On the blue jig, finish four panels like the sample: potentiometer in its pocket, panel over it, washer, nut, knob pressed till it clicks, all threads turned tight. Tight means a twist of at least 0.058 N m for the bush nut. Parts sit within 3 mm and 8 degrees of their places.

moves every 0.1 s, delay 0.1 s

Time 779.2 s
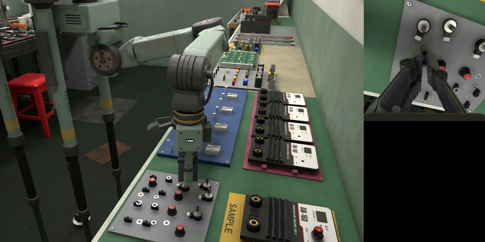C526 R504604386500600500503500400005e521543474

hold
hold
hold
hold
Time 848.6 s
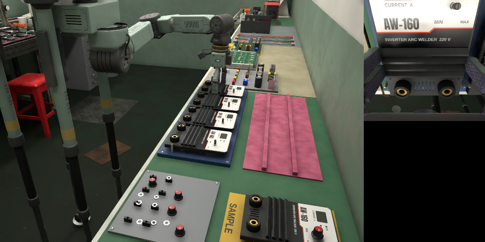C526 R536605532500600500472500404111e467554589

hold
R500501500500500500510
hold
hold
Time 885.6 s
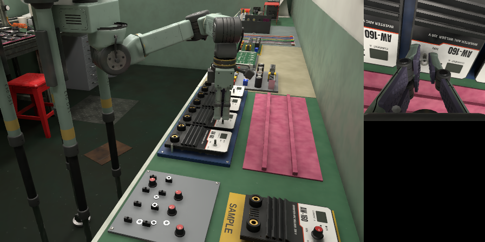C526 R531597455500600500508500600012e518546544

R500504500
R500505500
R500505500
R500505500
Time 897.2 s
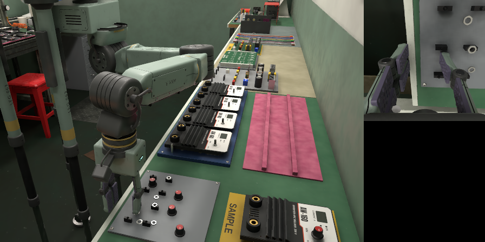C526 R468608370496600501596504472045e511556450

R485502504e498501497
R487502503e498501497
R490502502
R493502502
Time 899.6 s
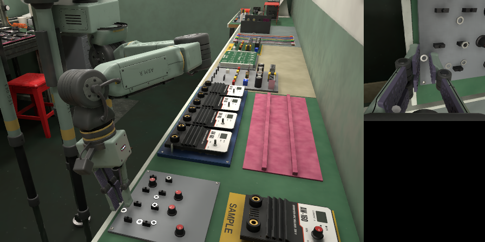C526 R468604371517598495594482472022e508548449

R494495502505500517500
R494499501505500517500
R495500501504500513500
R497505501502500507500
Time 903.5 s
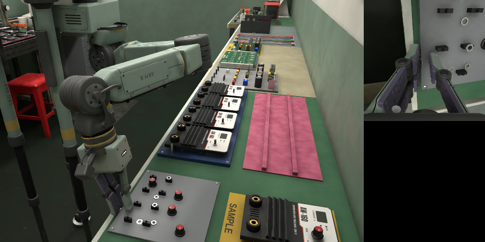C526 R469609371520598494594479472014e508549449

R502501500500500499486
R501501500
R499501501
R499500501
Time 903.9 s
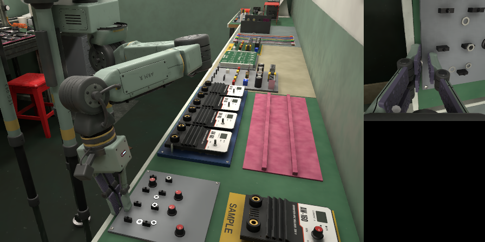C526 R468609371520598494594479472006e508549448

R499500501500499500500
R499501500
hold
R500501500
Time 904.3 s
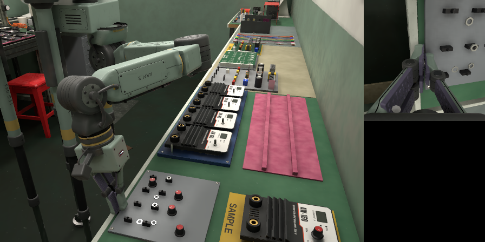C526 R467609371520598494594479472000e508549448

hold
hold
R500499500
R499497501
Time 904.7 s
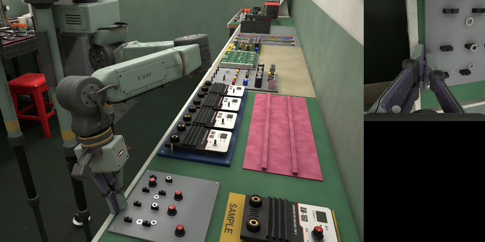C526 R467609371520598494594479472000e508549448

R499494501
R499492500
R500489500501500501500
R502487500501500503500
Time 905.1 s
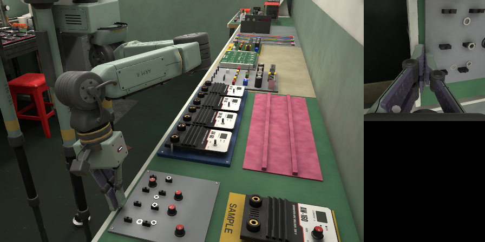C526 R467606371519598494594480472000e508548448

R506489502503500509500
R510493503504500514500
R513498503505500517500e512520510
R513500503505500518500
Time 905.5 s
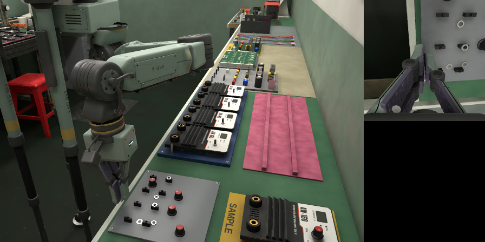C526 R470603372502600499596498472000e511551452

R512501503505500519500
R512500503505500518500
R511501502505500516500
R509502502504500512500
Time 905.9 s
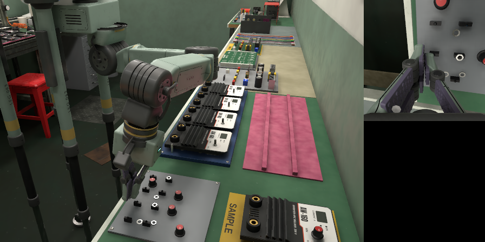C526 R475603373476597507593525473000e515559455

R506504501502500508500
R503505501501500504500
hold
hold
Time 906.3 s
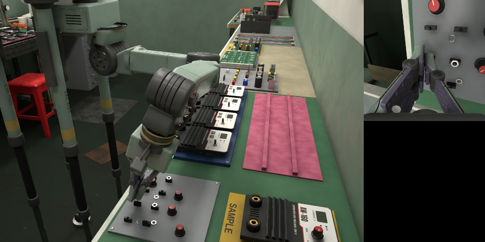C526 R477605374469595509591533473000e515563455

hold
hold
R500501500
R501502500
R501503500
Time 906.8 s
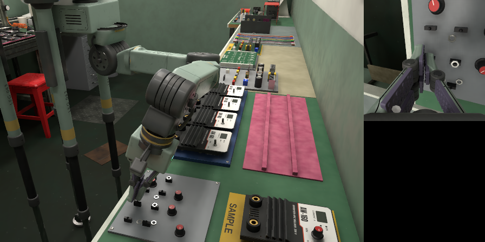C526 R477605374469595509591532473000e515563455

R500504500
R500505500
R500505500
R500500500
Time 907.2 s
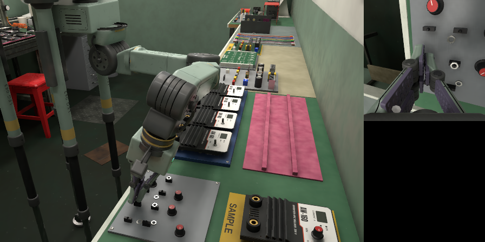C526 R477606374469595508591532473000e515563456

hold
hold
hold
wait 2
R500500500500500500518
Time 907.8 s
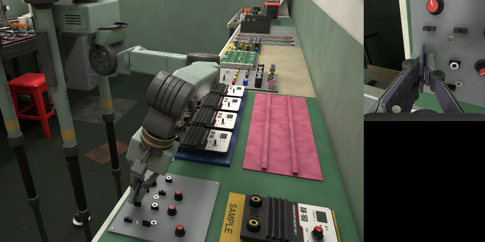C526 R477606374469595509591532473000e515563455

hold
hold
hold
hold
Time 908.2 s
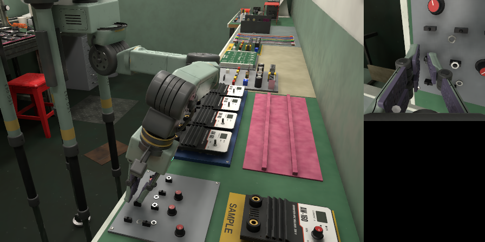C526 R477606374469595509591532473023e515563455

hold
R500494500500501500500
R500482500500503499500
R500473500499512498495e493477491
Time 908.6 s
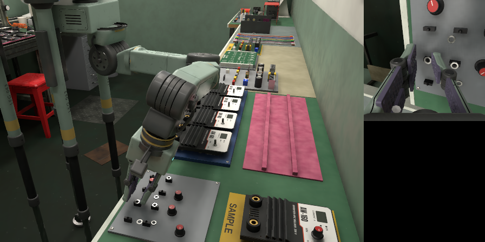C526 R477604374469595509590532472024e515561455

R499472499498524496500e488466488
R500477499496536494500e485461488
R499485499495543492500e484463490
R500493499493546493500e489473495
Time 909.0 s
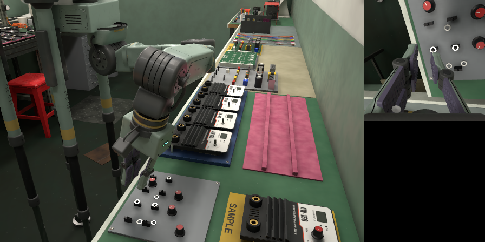C526 R477594374481597515575525438019e509546451

R500498498492547494500
R500502498491548496500
R498506498490547498500
R499512498491543500500
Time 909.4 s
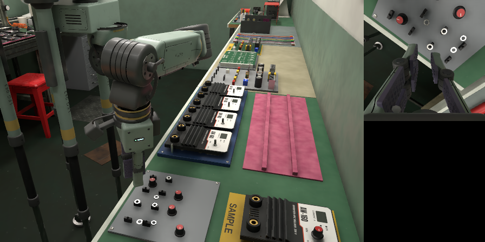C526 R477593373498599510519510402019e509544451

R499519498493536500500
R499522498495525501500
R499519499497513501500
R500513500
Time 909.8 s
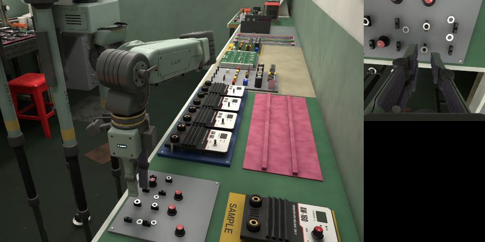C526 R476600372500600501474501403019e512549454

R500506500500501500500
hold
hold
hold
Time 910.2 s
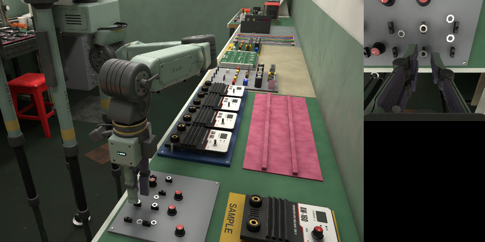C526 R476603372500600501472501404019e513550454

R500505501
R501510502499500500500
R501511501
R500508500
R500505500
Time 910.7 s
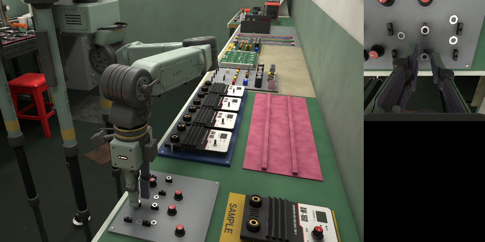C526 R476606373500600500472500404019e514552455

hold
hold
R500499500500500500490
hold
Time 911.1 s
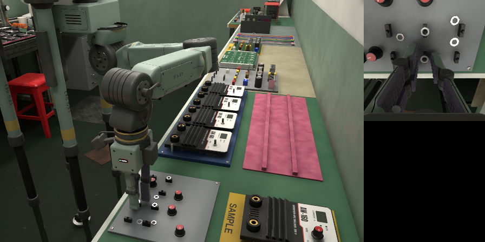C526 R476607373500600500472500404019e514552455

hold
hold
R500500500500500500497
hold
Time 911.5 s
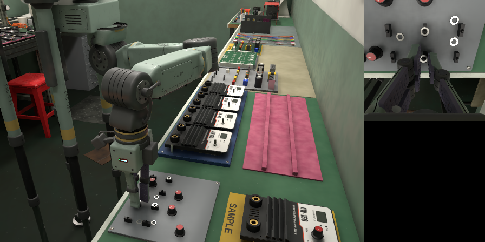C526 R476607372500600500472500404009e514552455

hold
R501485501
R502471504
R507464512
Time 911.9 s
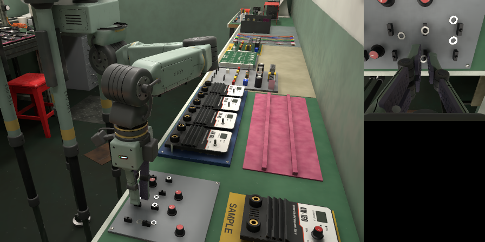C526 R477601373500600500472500404009e514549455

R512469522
R519480534
R524491542
R527498547
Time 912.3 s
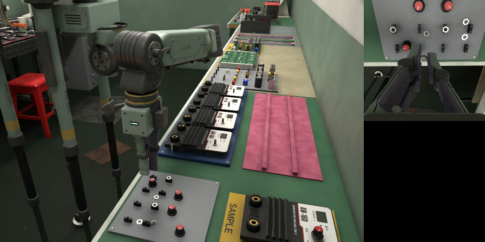C526 R484592386500600499472499404009e519545468

R527500548
R526501547
R527500549
R527500549
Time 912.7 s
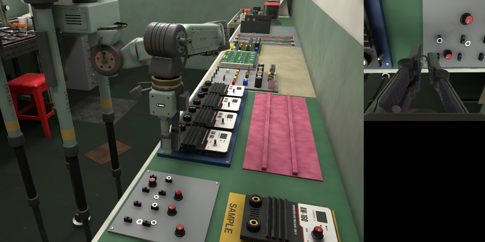C526 R495592406500600499472499404009e526546490

R527500547e502492554
R527501548e498489556
R527500548
R526500548501500500500
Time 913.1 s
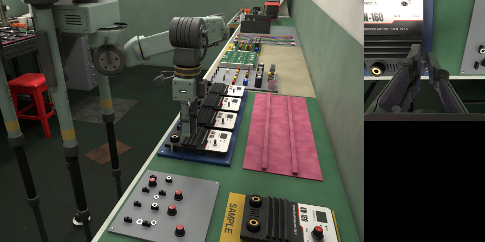C526 R506592426500600499472499404009e527545514

R527500547
R527500548e487499551
R527500547e482492549
R527500547e480496548
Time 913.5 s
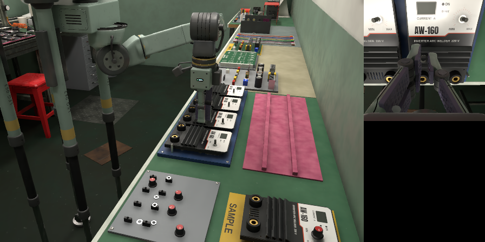C526 R518592446500600500472500404009e521545536

R527500547
R527500548
R526499547e474493539
R527500548e472490536
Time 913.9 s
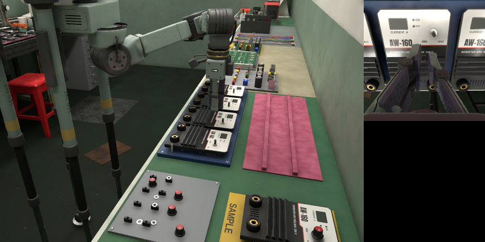C526 R529592466500600500472500404009e512546554

R527500547e475497531
R525503544e480508526
R521506537
R513510524
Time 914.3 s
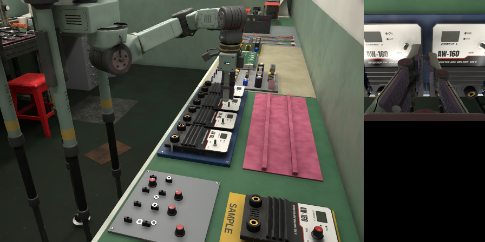C526 R539593484500600500472500404009e503548566

R507512513
R503508504
hold
hold
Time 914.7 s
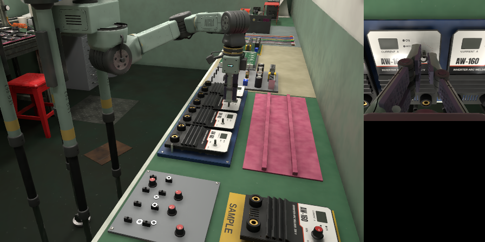C526 R541596488500600500472500404009e502550568

R499501499
R499502499
R500504500
R500505500
R500505500
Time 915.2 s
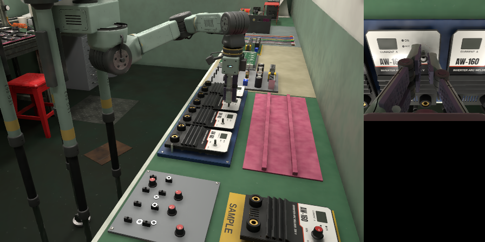C526 R541598488500600500472500404009e502550568

R500505500
R500505500
R500505500
R500505500
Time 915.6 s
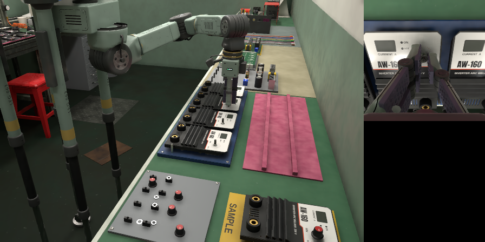C526 R541600488500600500472500404009e502551568

R500505500
R500505500
hold
hold
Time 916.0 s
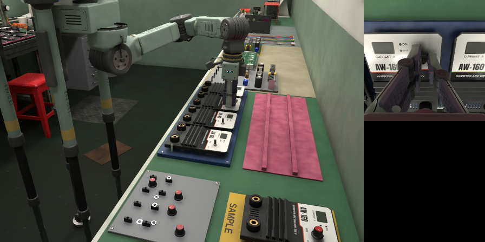C526 R541602488500600500472500404009e502552568

R500501500
hold
R500501500500500500510
hold
hold
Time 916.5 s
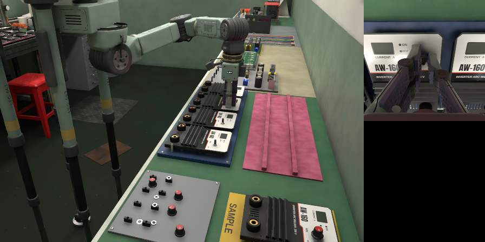C526 R541602488500600500472500404011e502552568

R500501500
hold
hold
R500499500
R500490500
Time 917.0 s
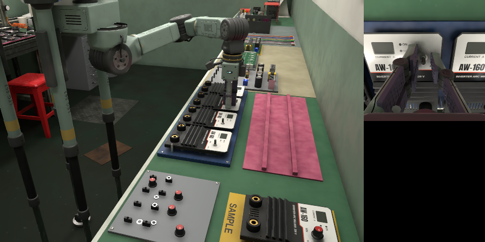C526 R541602488500600500472500404019e502552568

R499480498500499500513
R494476488500495500500
R488481476500491500500
R482489463500487500500
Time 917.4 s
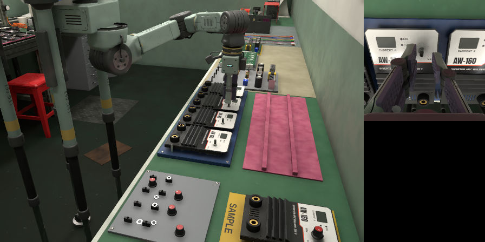C526 R540594485500600500476500403030e504547565

R477496454500484500500
R475499451500483500500
R475500451500482501500
R475500451500482500500
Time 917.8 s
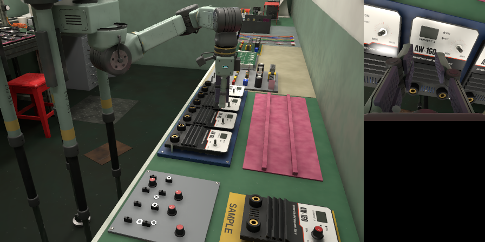C526 R530592466500600501499501400032e512540551

R476500451499482500500
R476500451499482500500
R475500450499482500500e519498453
R475500451499482500500e517502452
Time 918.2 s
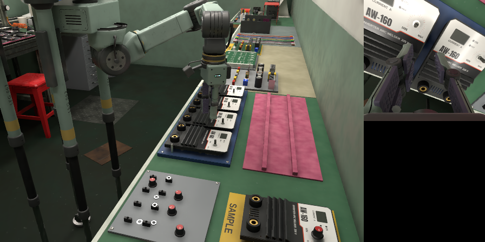C526 R520592445500600501525501403032e519535532

R475501451499482500500e513499451
R476500452500482500500e512504449
R476500452499483500500e509506449
R475501450499482500500
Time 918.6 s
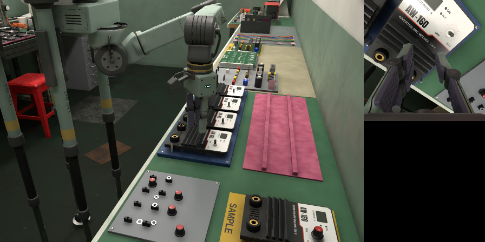C526 R509592424500600501549501413032e524536510

R475500451500482500500
R475499451499482500500e496500447
R476500451499482500500e496509448
R476501451499482500500e492507448
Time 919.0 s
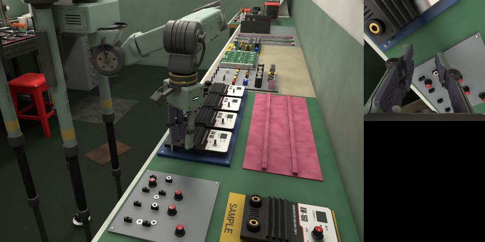C526 R499592404500600501570501428032e523536487

R475501450500482500500
R476500451499483499500
R476500451499483499500
R477501453499483500500
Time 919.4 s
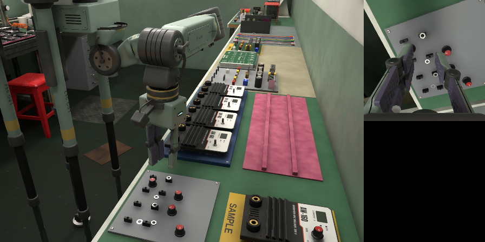C526 R488592383500600501586501448032e515536466

R477505453499483500500
R482515463499486499500
R488523474499490499500
R494524486499495500500
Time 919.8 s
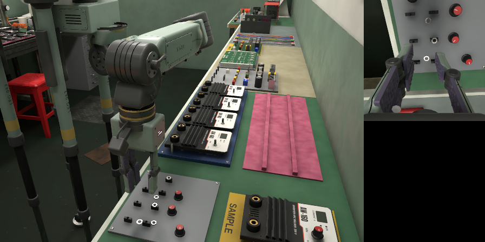C526 R479596366500600501595500469032e506539450

R498520494499498500500
R500511499
R500504500
hold
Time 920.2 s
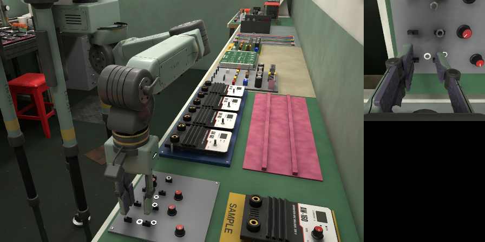C526 R478603363500600500596500472032e506541449

hold
R495500500500500502500
R489500500501500504500
R488500500501500504500
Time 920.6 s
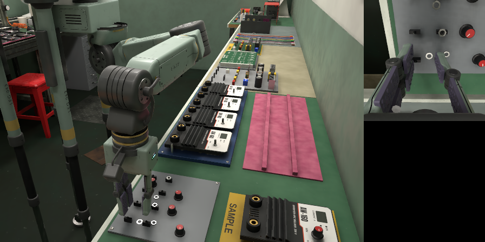C526 R476603363497600501596503472032e506542448

R492501500501500503500
R496505500
R498509500
R499510500
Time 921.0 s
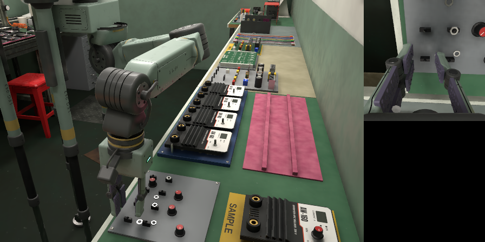C526 R473605363495600502596505472032e506543448

R500508500
R500507500
R500507500
R498504503
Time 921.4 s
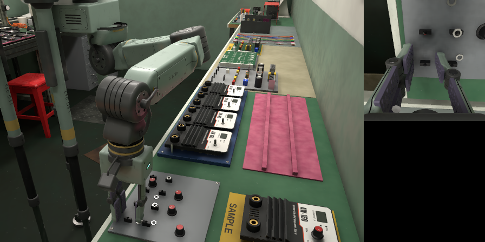C526 R473608363495600502596505472032e506545447

R495502506
R494503508
R494503507
R495502506
